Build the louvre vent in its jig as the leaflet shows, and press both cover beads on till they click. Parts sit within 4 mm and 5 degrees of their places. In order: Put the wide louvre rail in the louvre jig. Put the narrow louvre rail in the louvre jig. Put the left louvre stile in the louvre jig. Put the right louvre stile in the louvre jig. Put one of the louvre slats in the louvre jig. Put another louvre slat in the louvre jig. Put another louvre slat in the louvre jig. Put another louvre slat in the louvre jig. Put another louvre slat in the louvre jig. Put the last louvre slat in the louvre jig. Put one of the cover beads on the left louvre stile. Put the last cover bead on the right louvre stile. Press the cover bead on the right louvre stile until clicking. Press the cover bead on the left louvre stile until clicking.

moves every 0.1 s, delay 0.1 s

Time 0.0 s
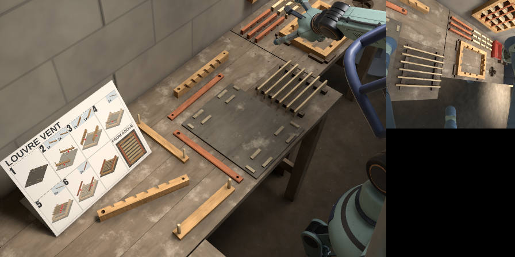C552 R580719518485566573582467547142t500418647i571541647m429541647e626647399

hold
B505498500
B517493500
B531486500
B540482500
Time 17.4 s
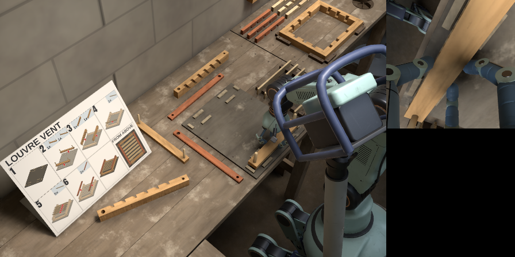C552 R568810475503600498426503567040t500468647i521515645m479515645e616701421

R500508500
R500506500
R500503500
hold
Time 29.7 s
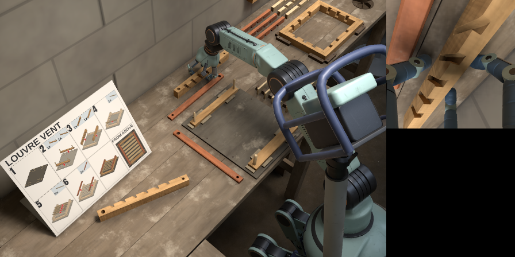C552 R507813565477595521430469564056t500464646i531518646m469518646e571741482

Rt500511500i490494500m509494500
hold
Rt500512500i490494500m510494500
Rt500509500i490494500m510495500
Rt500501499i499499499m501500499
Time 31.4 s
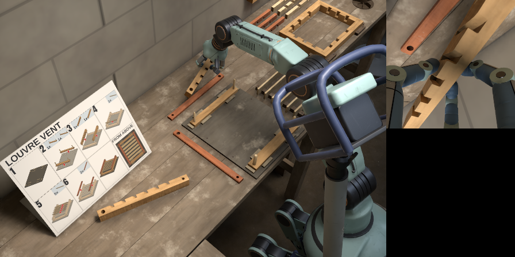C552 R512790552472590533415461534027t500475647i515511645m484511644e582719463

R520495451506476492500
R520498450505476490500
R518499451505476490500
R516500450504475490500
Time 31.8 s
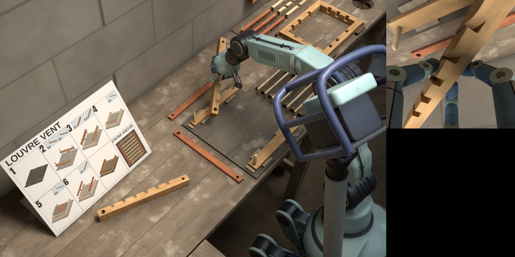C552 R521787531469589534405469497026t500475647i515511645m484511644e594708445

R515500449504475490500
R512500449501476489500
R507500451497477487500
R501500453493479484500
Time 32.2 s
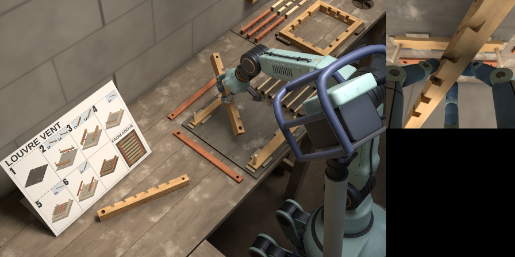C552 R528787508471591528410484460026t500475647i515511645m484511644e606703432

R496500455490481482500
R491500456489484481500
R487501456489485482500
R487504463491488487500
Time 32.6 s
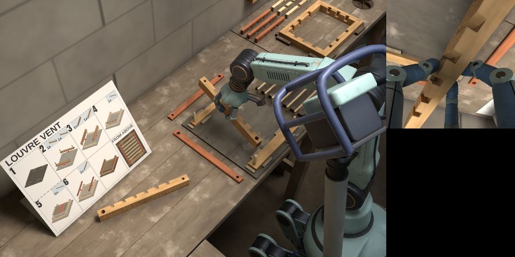C552 R528787487490599511423499436026t500475647i515511645m484512644e605703434

R491509476495493493500
R496509487497497496500
hold
hold
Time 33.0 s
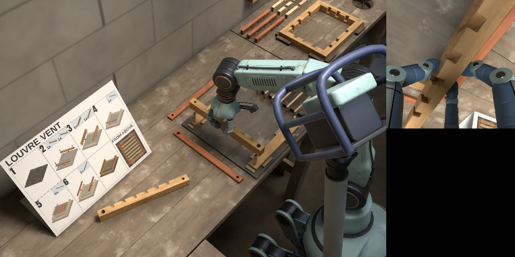C552 R524790475502600502432503427026t500475647i515511645m484512644e599705437

hold
R499501500499500502500
R499502501497500503500
R499503501497500504500
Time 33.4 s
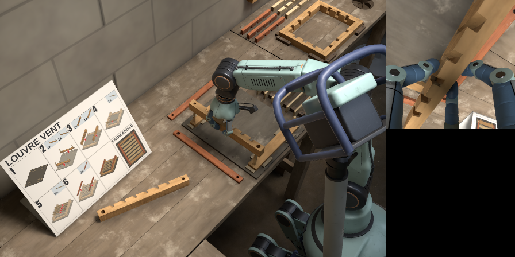C552 R524791475501600500432501426026t500475647i515511645m484512644e599705437

R499505501497501504500
R500508500
R500510500
R500509500
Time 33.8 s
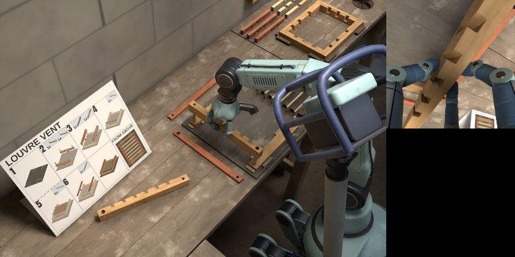C552 R524793475497600497432495427026t500475647i515511645m484512644e599705437

R500506500
R500503500
R500501500
hold
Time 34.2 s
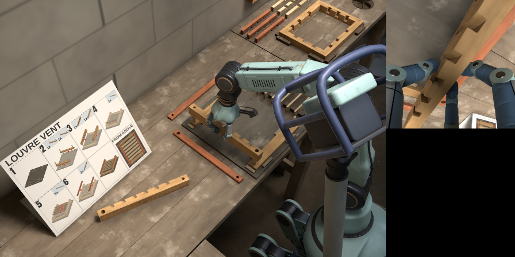C552 R524796475497600497432495427026t500475647i515511645m484512644e598705438

hold
R500507500
R500515500
R500519500
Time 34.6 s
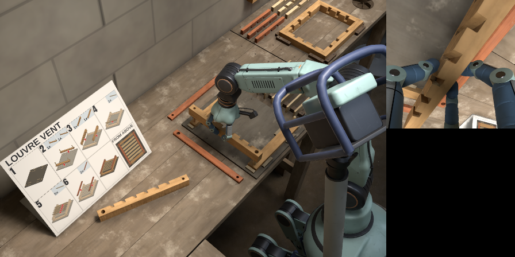C552 R524798475497600497432496427026t500475647i515511645m484512644e598705438

R500520500
R500516500
R500511500
R500506500
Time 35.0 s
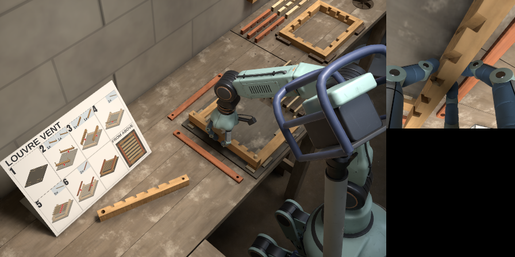C552 R524806475497600497432495427026t500475647i515511645m484512644e595706439

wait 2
Rt500503499i499498499m501498500
R500500500t500501500i499500500m501500500
R500499500t500498500i502501500m498501500
R500497500t500496500i504502500m496502500
R500489500t500489500i513506501m489505501
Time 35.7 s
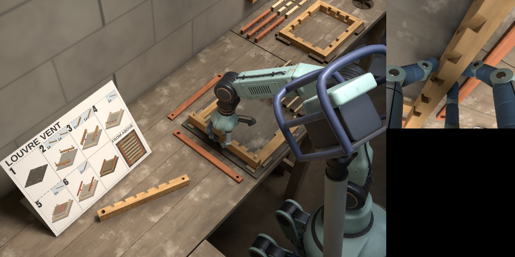C552 R524806475497600497432496427030t500473647i516513645m483513644e595706440

R498480498500501501500i514506502m487505502
R487477489502508503500t500494500
R475479479503516506500i506501501
R469487474504522512500i503500500m497501501
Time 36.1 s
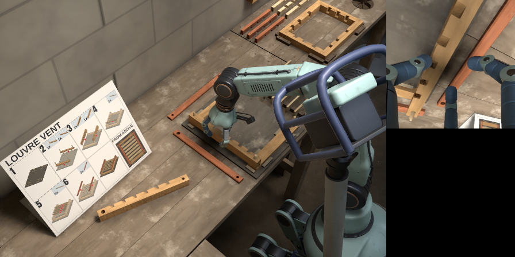C552 R520798472493600499426495433053t500464647i529518647m471517646e597705438

R467494473504526517500
R469497473501527519500
R469499474497527519500
R470500475493527516500
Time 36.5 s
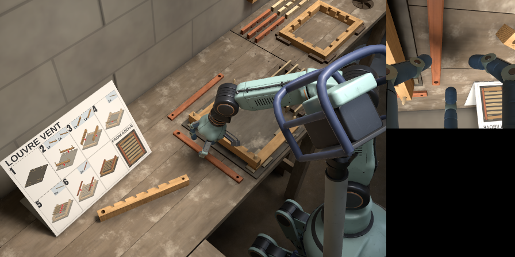C552 R503795459469594511408473470056t500464647i531518646m469518647e602704436

R469501475490528513500
R469501475487528510500
R468500475485529507500
R468500476484528504500
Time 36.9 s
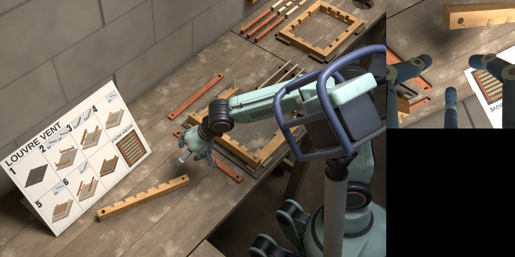C552 R489795448460591510411458517056t500464647i531518646m469518647e595705436

R467500475483528501500
R468500475484528496500
R468500476486527490500
R467500477488526486500
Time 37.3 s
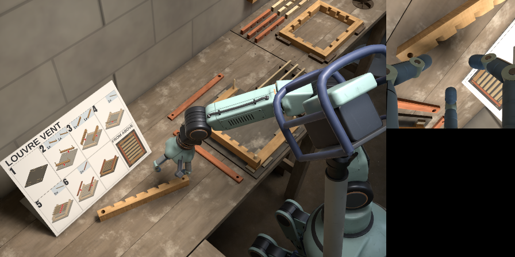C552 R477795438466594506423469556056t500464647i531518646m469518647e584709436

R465502476490525483500
R465506475493523482500
R466511476496521484500
R476516482498516490500
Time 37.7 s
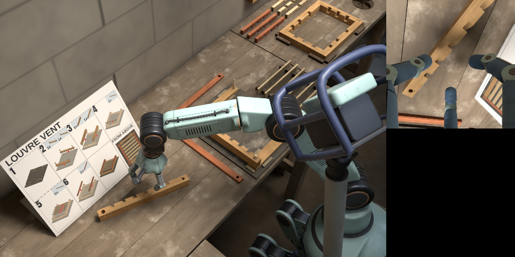C552 R463797427493600501446495584056t500464647i531518646m469518647e558725431

R489517492499509496500
R497509498500504499500
hold
hold
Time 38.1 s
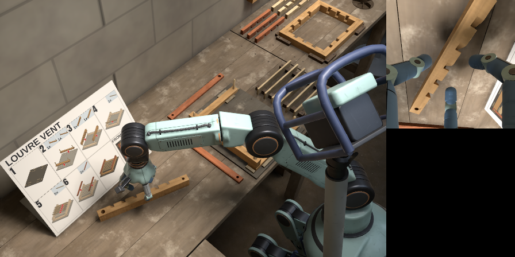C552 R458803423500600501457500590056t500464647i531518646m469518647e545738427

hold
R500504501
R500509501
R500511500
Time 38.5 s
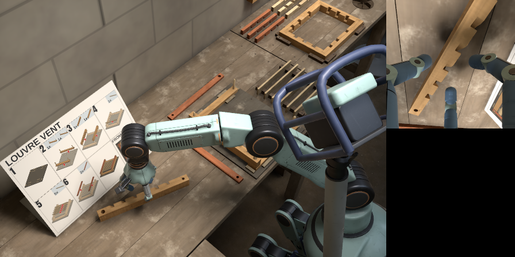C552 R458804424500600501456499590056t500464647i531518646m469518647e545738427

R500512500
R500514500
R500515500
R500513500
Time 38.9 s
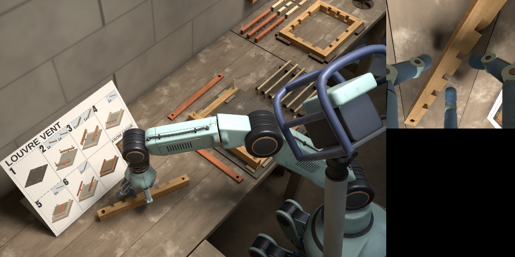C552 R458810424500600501456499590056t500464647i531518646m469518647e545738428

R500509501
hold
R500501500
hold
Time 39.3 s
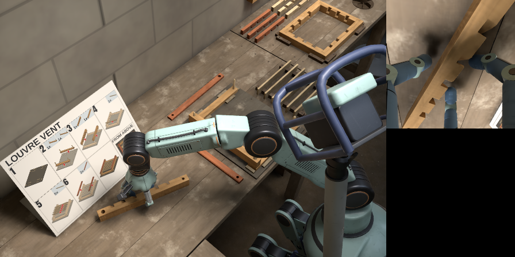C552 R458813424500600501456499590056t500464647i531518646m469518647e545739428

hold
Rt500513500i490494500m511493500
hold
Rt500513500i490494500m511493500
Rt500503499i492496500m505497499
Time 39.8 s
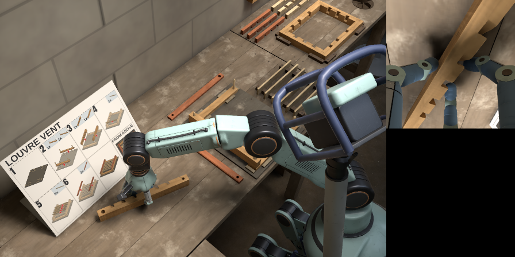C552 R458813424500600501456499590034t500475647i522513647m479513647e545739428

Rt500503498i498498499m503498498
Rt500506497i495496497m506495496
R500494500500499500500t500507497i497497497m505496497
R500484500500498501500t500509497i495496497m505496498
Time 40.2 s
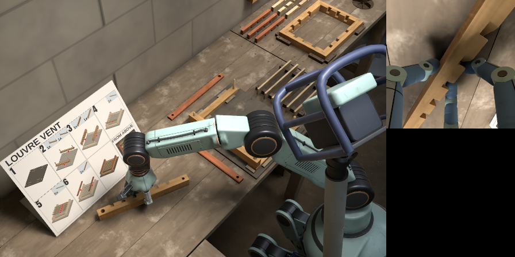C552 R458812424500600501456499590029t500476647i518512646m483511645e545738428

R504472503500496506500
R511460507501492513500i496495498
R518456513503489518500m503495498
R523460518505487522500
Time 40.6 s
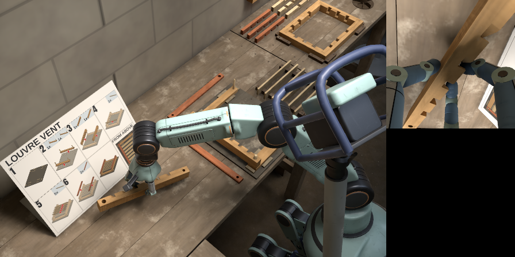C552 R462797427482598502447489584028t500477646i518512645m483512645e559723431

R529468523507486521500
R535473528509485517500
R538478531510484510500
R539482533512483502500
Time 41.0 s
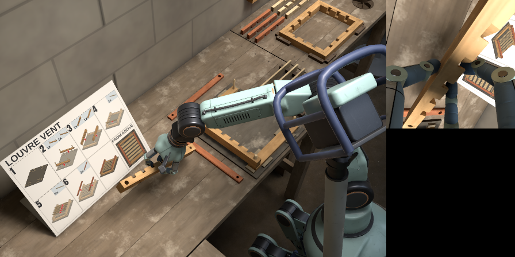C552 R473785437458590506437466570028t500476647i518512645m483511645e582710435

R538486534513482497500i497494498
R539489535513481495500
R540492536513481494500
R540494536513481493500
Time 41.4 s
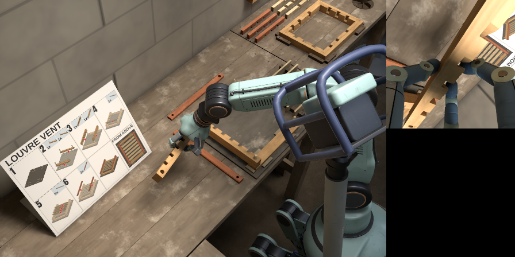C552 R491779453458590510420457542028t500476647i518511645m483511645e600704436

R540496535513480493500
R540498535513480493500i497494498m502495499
R541499536513480492500
R540500537513480492500
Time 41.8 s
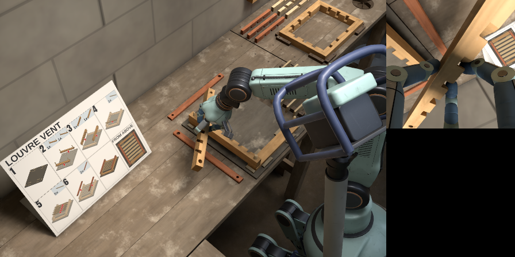C552 R511778471463591517408462502028t500476647i518511645m483511646e614702431

R540500536512480492500
R540500536512480491500
R540500536512481490500
R539500536511482490500
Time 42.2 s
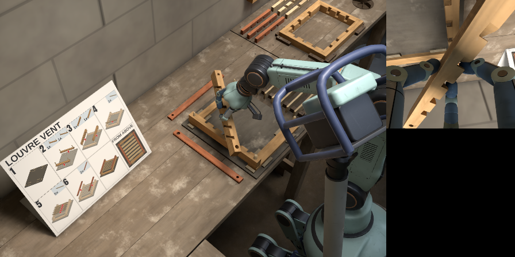C552 R529778487467592522409475468028t500476647i518511645m483511646e619701424

R540500537509482489500
R540501537505483486500i498494499m501495499
R539502538499484483500
R537505538493485480500
